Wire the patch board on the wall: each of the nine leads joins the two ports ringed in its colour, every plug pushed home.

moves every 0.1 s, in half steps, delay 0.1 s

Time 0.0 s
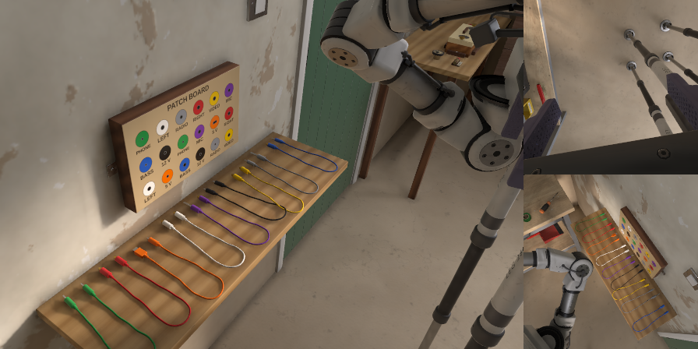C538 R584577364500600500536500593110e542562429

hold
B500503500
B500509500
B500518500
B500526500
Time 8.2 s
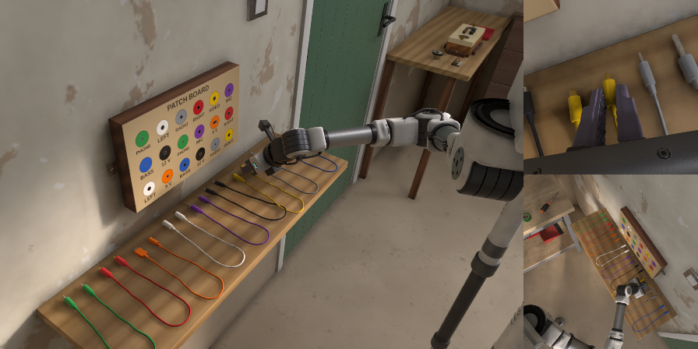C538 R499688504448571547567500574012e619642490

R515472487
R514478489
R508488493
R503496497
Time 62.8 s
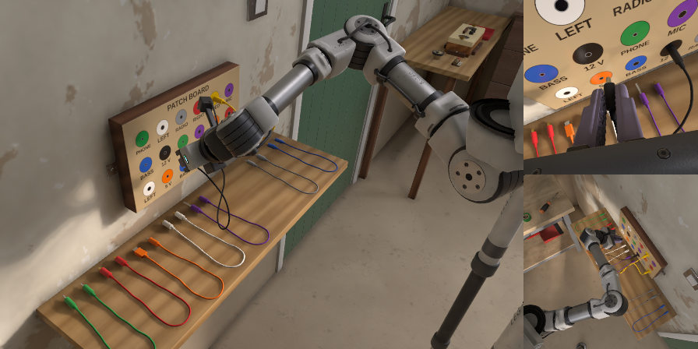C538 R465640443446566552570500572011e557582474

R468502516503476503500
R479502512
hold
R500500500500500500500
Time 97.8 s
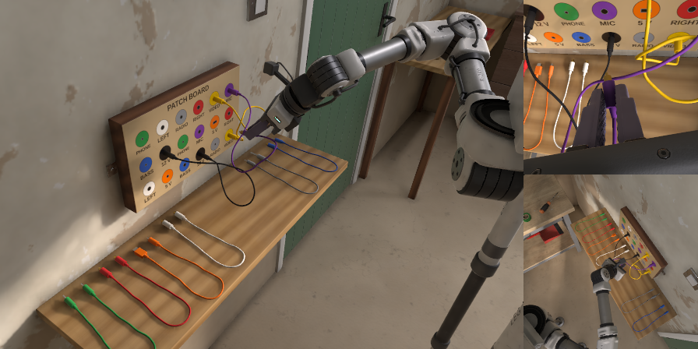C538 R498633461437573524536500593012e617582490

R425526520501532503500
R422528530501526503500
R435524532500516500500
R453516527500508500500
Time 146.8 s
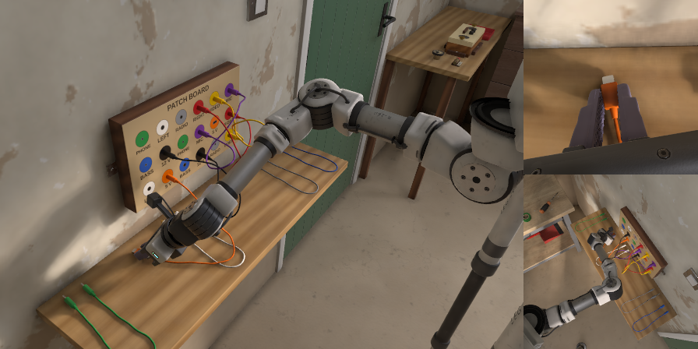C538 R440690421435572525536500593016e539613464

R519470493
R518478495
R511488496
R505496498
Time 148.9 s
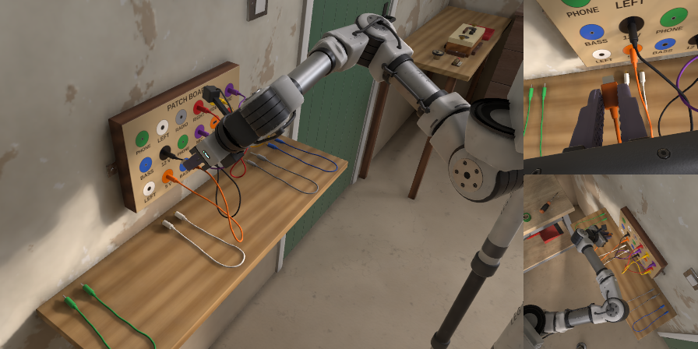C538 R473628429440572535551500586016e562581478

R566450563499508497500e575508539
R567458566499508497500e584500537
R569470569499506497500
R572480573499504497500
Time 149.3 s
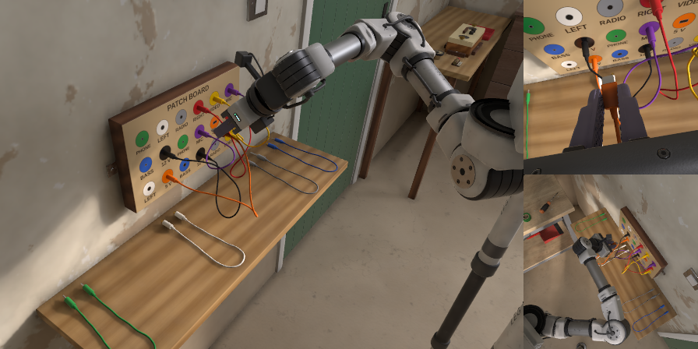C538 R487618443443573538555500583016e579582486

R572490573
R572498573499502497500e605528522
R573510571e607536516
R572524568497502497500e612526505
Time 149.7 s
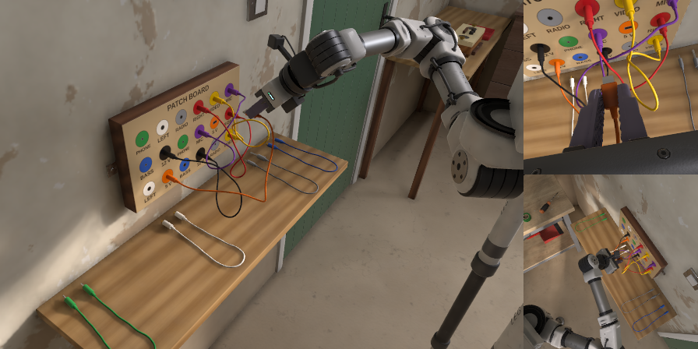C538 R503616459445575538557500582016e602586492

R567544559
R557560548499502497500
R539562531499502497500
R524554515499500497500
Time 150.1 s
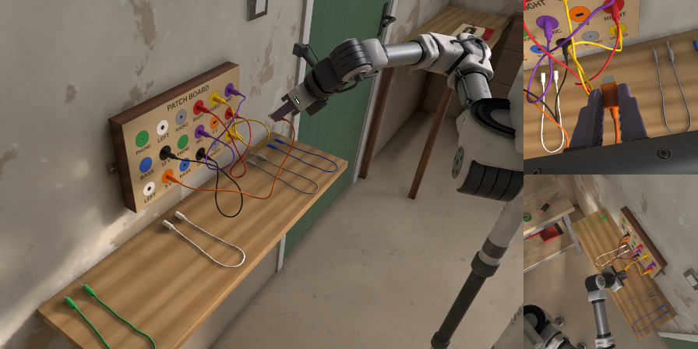C538 R517626471447576538558500582016e624594493

R511532505
R504510502498500499500
R500500500
hold
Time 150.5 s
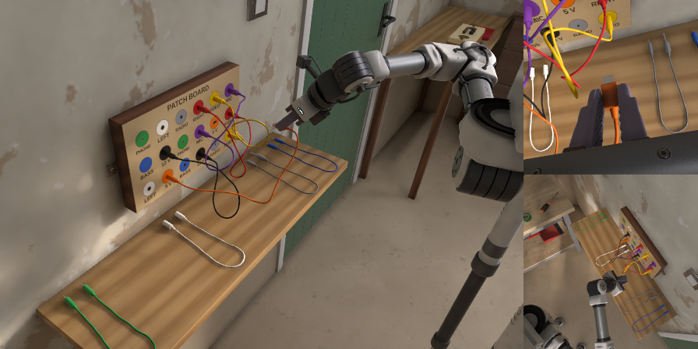C538 R519632472447577537558500582016e629599492

hold
R484502510502500501500
R467504520503500503500
R450506528505500504500
R440504530504500506500
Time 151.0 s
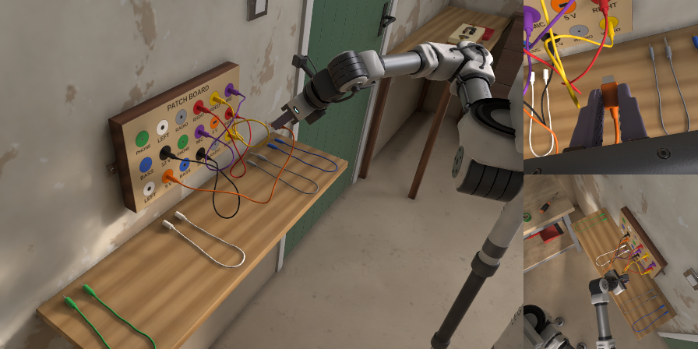C538 R515633474447576538558500582016e627599493

R437504533504500506500e452516509
R435504532504498506500e453514507
R436504530505498504500e455508506
R437506528505500504500
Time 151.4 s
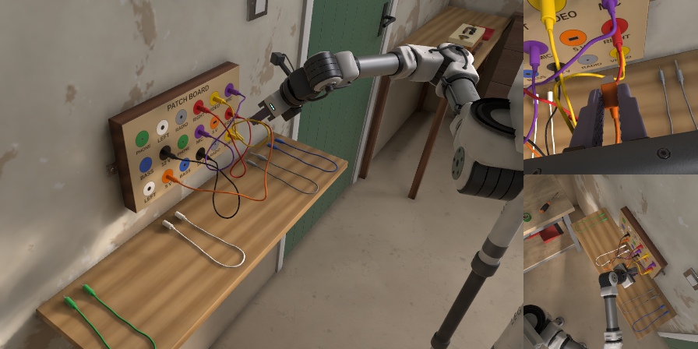C538 R502634481444573539557500582016e617601495

R439514514
R445522499501500503500
R459522483503500503500
R473516477503500503500
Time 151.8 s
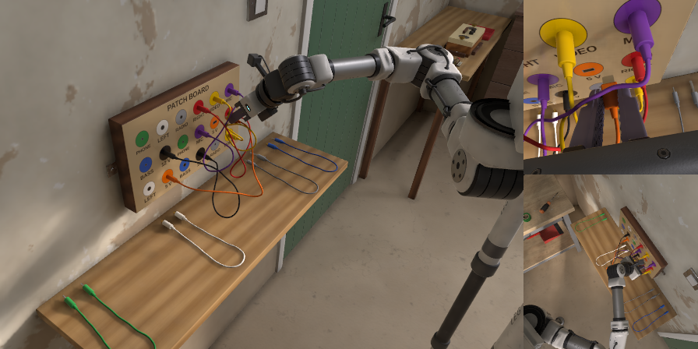C538 R488637484442571541557500582016e605602495

R488508483
R496504494
hold
hold
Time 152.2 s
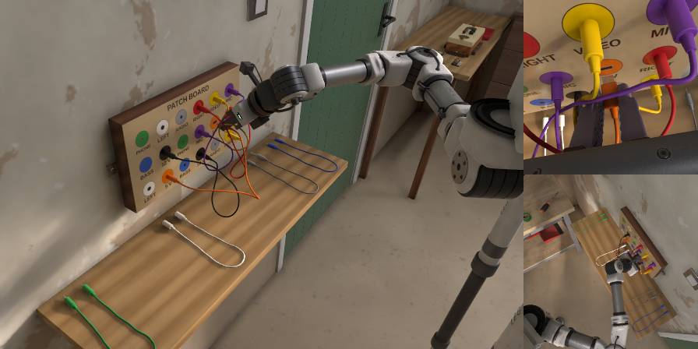C538 R485639481441569542557500582016e601603495

hold
R497500503
R493502506
R490502507
R490500507
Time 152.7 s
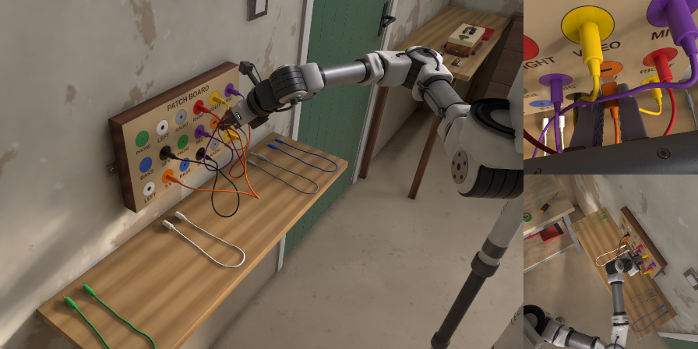C538 R484639482441569542557500582016e601603495

R490500507
R490500507
R489500506
R488500508
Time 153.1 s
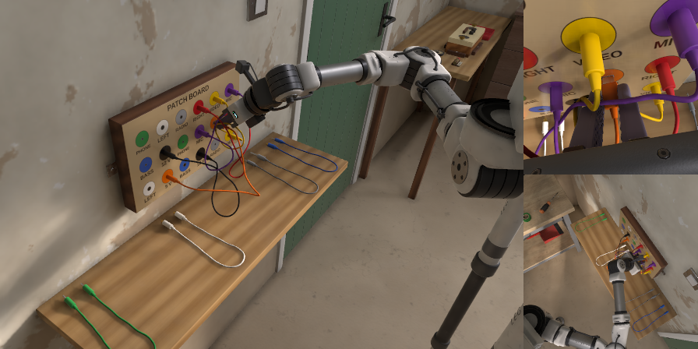C538 R482639483441570541557500582016e599603495

R487500509501500503500
R484500510
R483500514
R480500515
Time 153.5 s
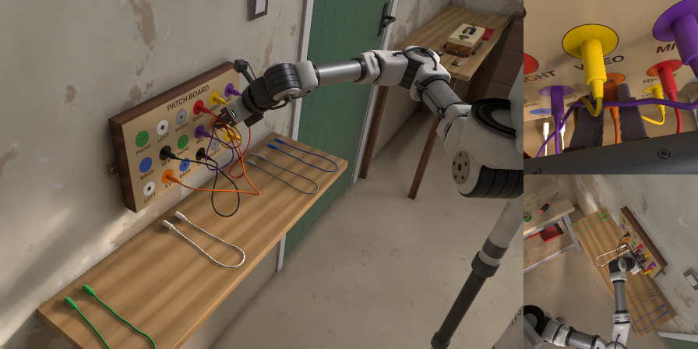C538 R481639483441570541557500582016e599603495

R480500515
R476500518
R497502501503500503500
R499502502503500503500
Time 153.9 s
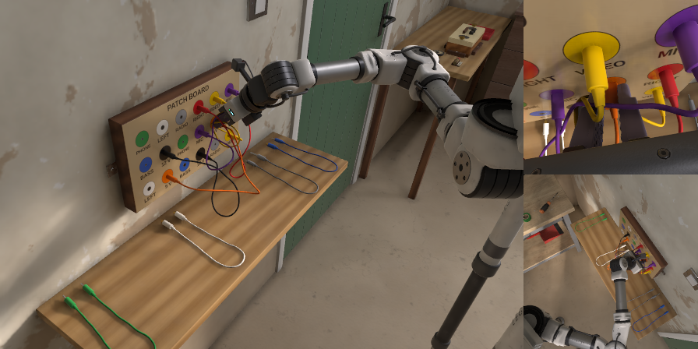C538 R481639484442571540557500582016e597603495

hold
R497502503
hold
hold
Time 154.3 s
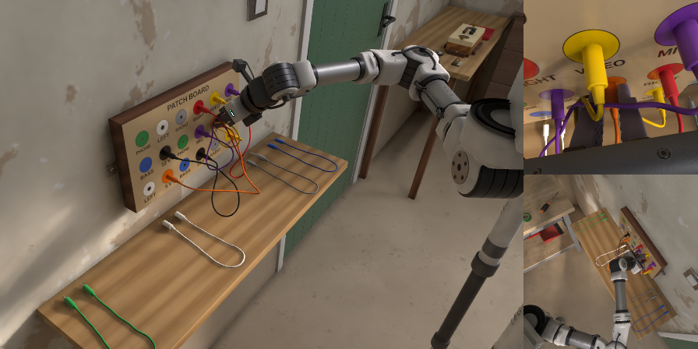C538 R481639484441570541557500582016e598603495

R499502502500500500500
hold
hold
hold
R500500500
hold
hold
hold
R500500500500500500521
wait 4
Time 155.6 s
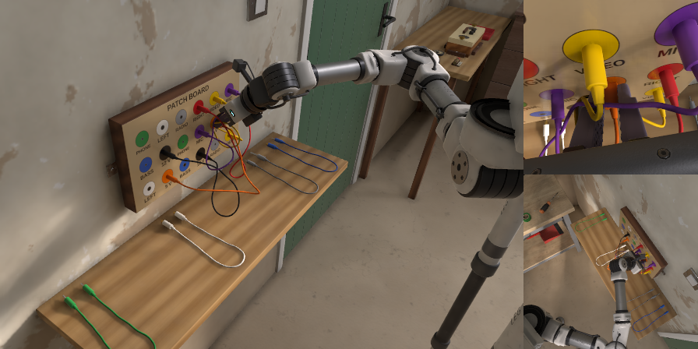C538 R481639484441570541557500582020e598603495

hold
R500498496
R514482489502500501500
R532462479
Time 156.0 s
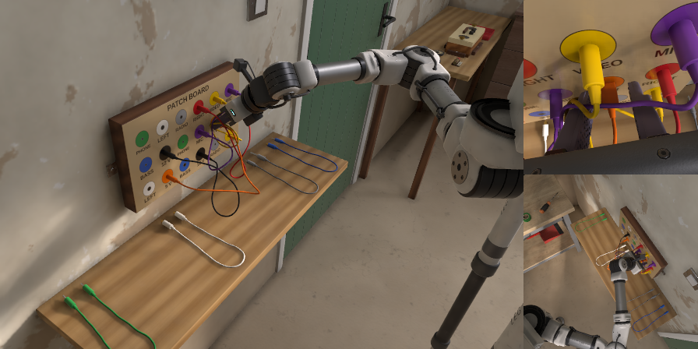C538 R481639484441570541557500582036e599603495

R548444467498500499500
R558432456
R555432442499502497500
R543438430
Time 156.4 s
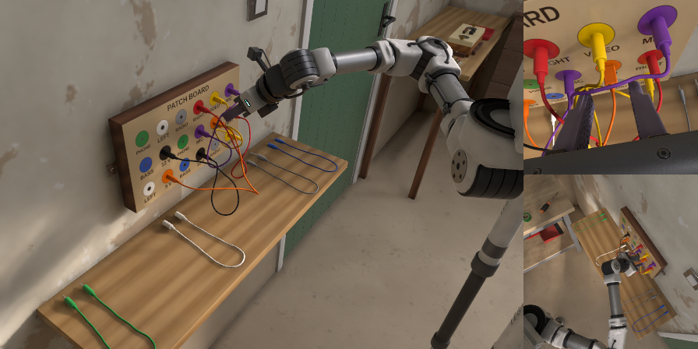C538 R491628477441570541557500582037e605596494

R523450416499504497500e466458489
R504464405499506497500
R487482399498508499500
R473498400500510500500
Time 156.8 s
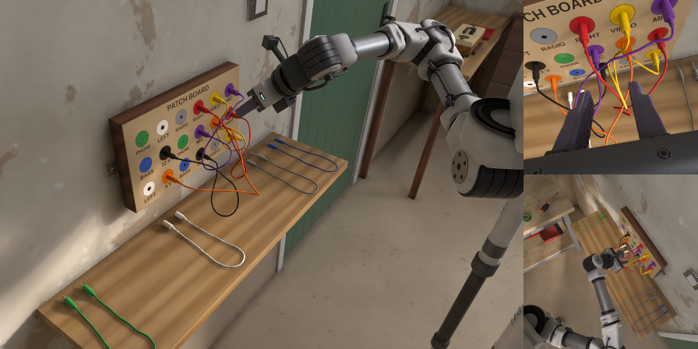C538 R497617459444571542560500580037e599586492

R465516405500510500500
R459528411500512500500
R457538416500514500500e382492446
R455548420501516503500e384506440
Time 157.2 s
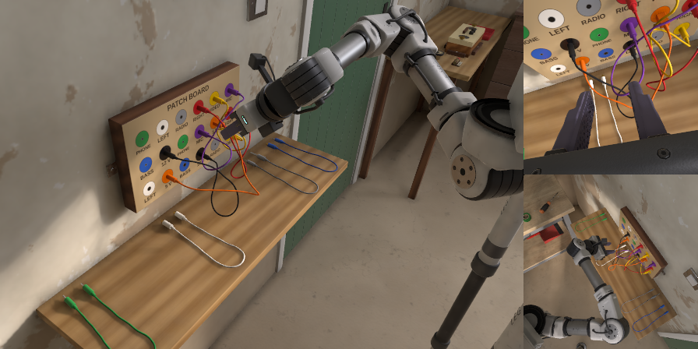C538 R490619438447571547566500575037e575578483

R454560428501516503500
R456568438500516500500
R457576450500516500500
R461586460502516501500
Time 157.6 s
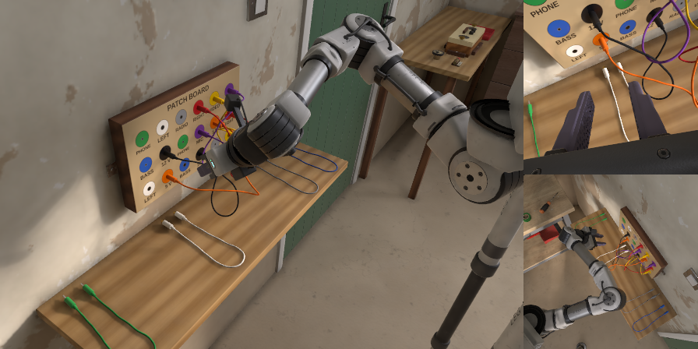C538 R480632422453570554575500566037e552581469

R467594476501514503500
R472598494499514502500e458540467
R475600511498514499500e470532475
R478598523500512500500
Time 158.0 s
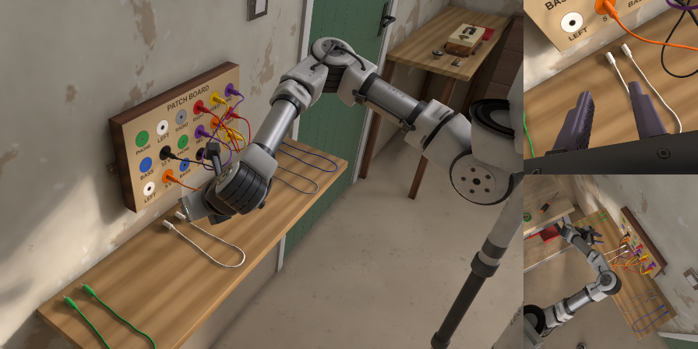C538 R472652417460570559583500556037e538590459

R483596536500510500500
R484590550500508500500
R482580564500506500500
R478566576497506501500
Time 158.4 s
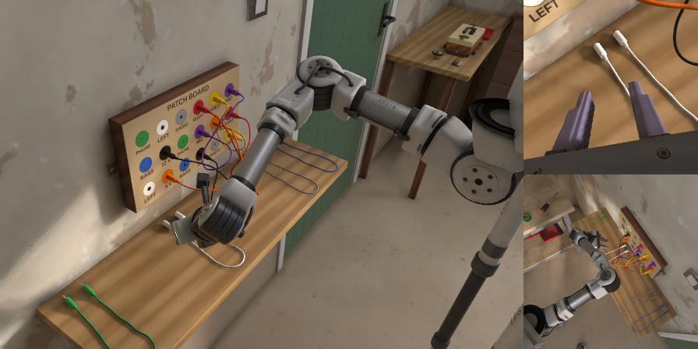C538 R468673424465570563587499549037e535599458

R475546588497504501500
R474530591500502500500
R476514577
R481504555
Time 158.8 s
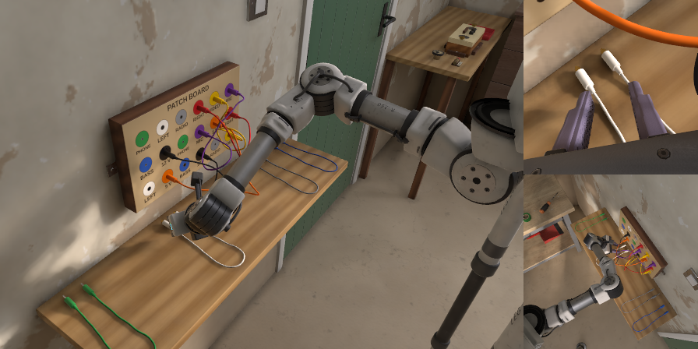C538 R462684443467570564589500546037e539604463

R488498530
hold
hold
hold
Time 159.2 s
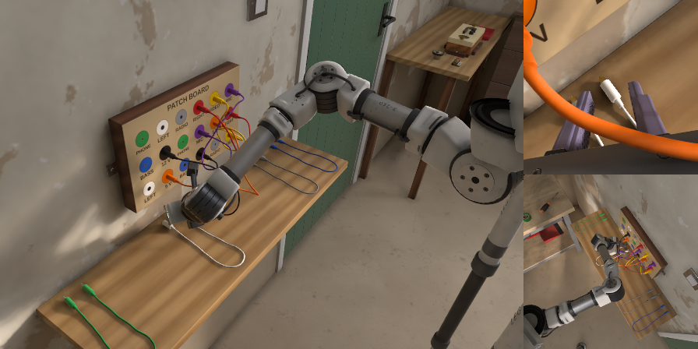C538 R460685450467570564589500546037e541604466

hold
hold
R501498498
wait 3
R493516510498502499500e501518503
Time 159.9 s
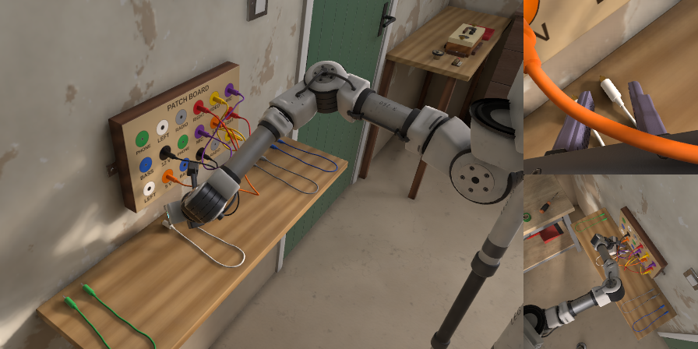C538 R460685450467570564589500546037e541604466

R486532520496502498500
R487534518496502498500
R492526512
R497514505
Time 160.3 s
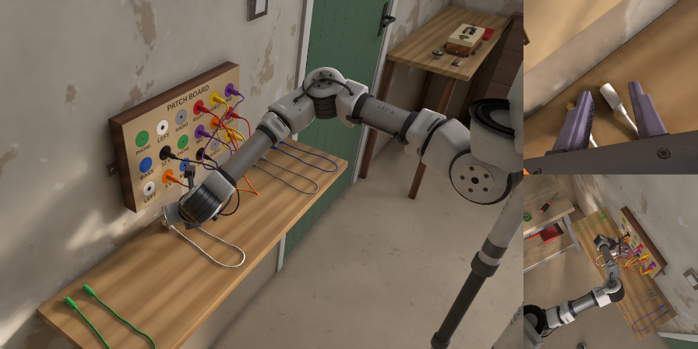C538 R458690453469571563590500545037e541608466

hold
hold
R499504502498500499463
hold
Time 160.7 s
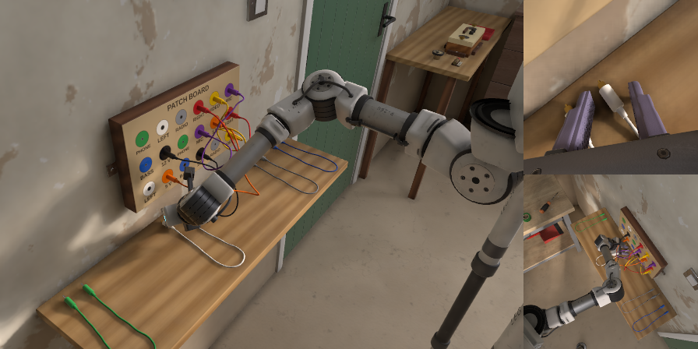C538 R457691454469571563590500544037e540609466

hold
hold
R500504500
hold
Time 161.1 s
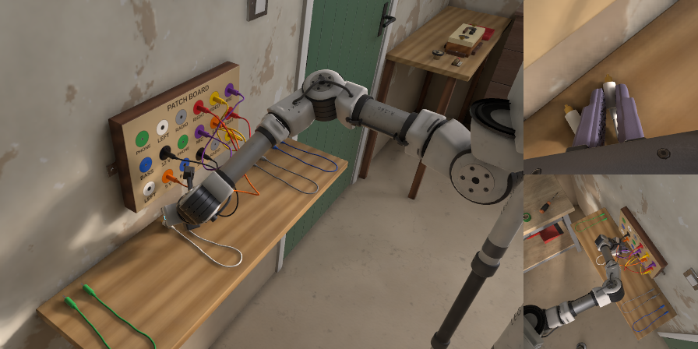C538 R457691454469572562590500544012e541609466

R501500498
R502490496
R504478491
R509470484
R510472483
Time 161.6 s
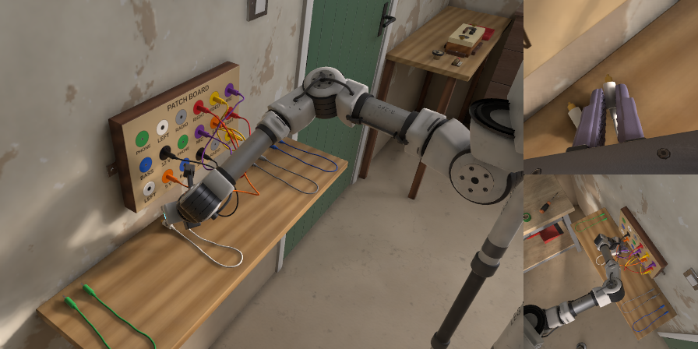C538 R458688452469572562589500545012e541608466

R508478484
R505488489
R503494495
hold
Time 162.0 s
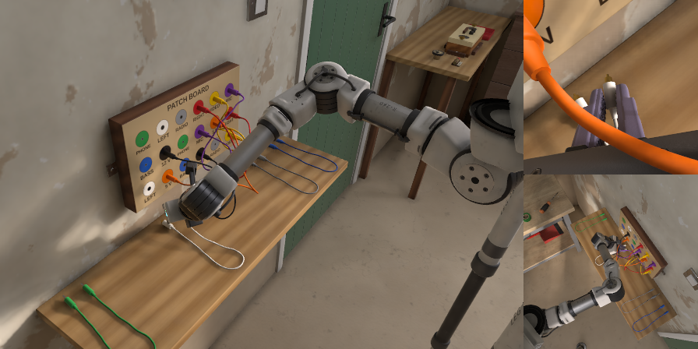C538 R460684449469572562590500545013e541605466

hold
hold
R503498475502496501500
R506492448502492501500
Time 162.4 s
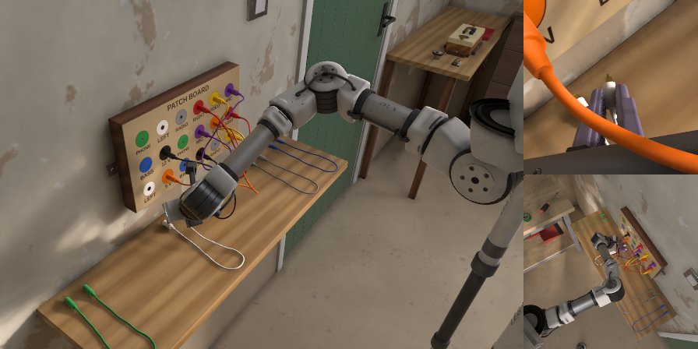C538 R460684449469572562589500545012e541604466

R507476426502488501500
R505460417502484501500
R501440421500478500500
R497426435500476500500e503460495
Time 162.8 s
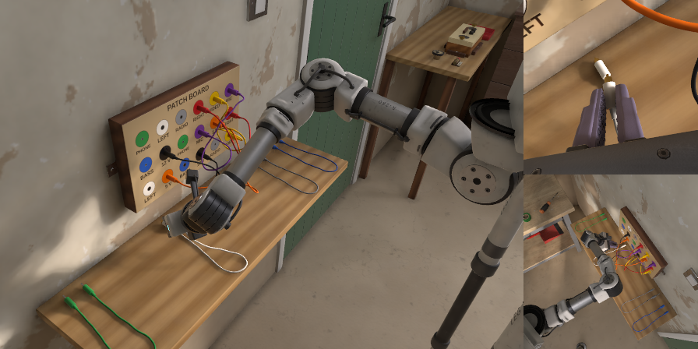C538 R461677432461570559584500554012e538601461

R496414452500476500500
R498408466500478500500
R498402479500480500500
R501400489500482500500e534450518
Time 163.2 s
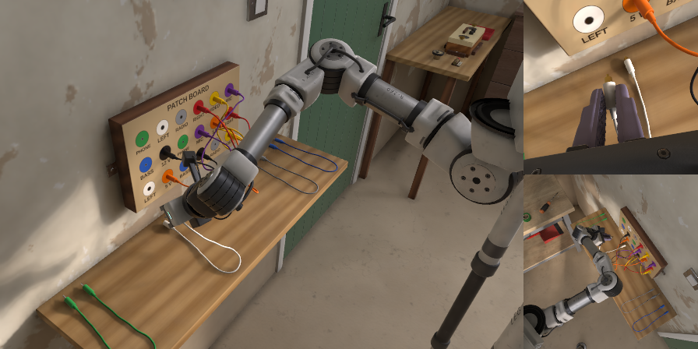C538 R461658423451570552573500568012e540590461

R505402503500484500500e539478531
R508406517500486500500e543482535
R509410533500486500500e551488543
R513418548500486500500e555500547
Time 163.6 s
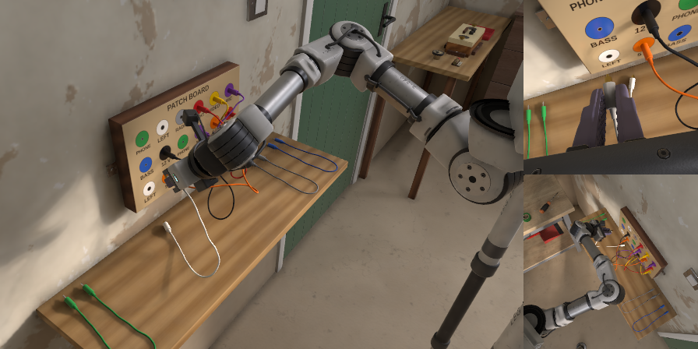C538 R462636425445570545564500577012e548583467

R509436568502490501500e562500548
R498452581504492502500e560496541
R487474571503494503500
R479490554
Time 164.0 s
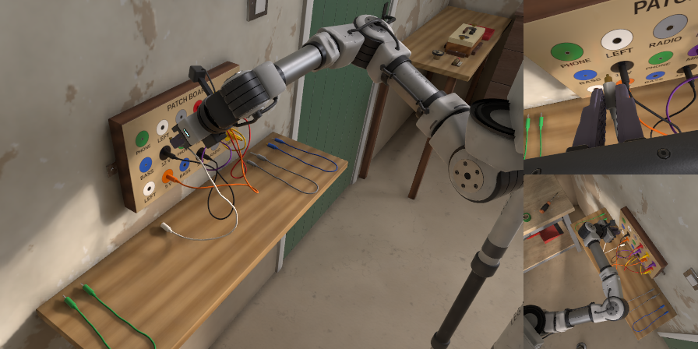C538 R463623439441569542557500582012e561582477

R484500530501500503500
hold
R500500500502500501500
hold
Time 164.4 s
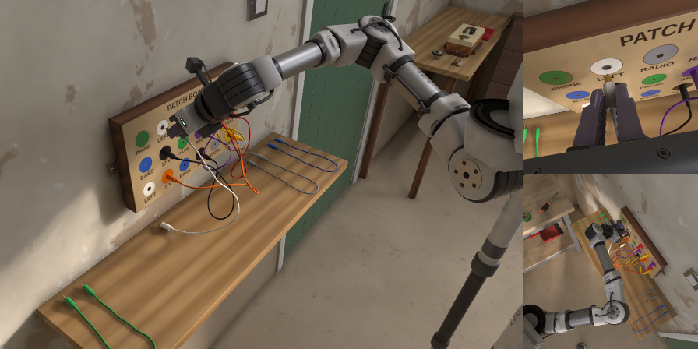C538 R460623445440568542557500582012e564583479

hold
hold
hold
hold
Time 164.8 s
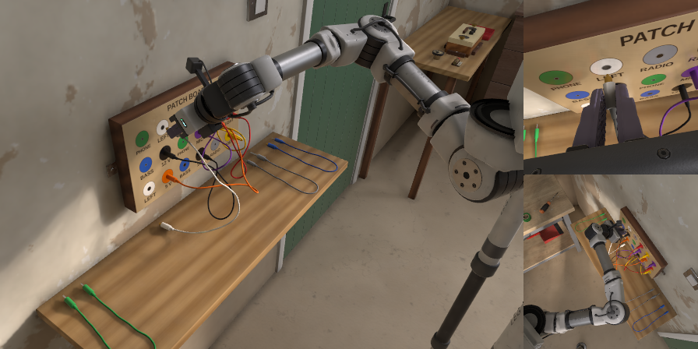C538 R460623445440568542557500582012e564583479

hold
hold
hold
R500502500
R497504503
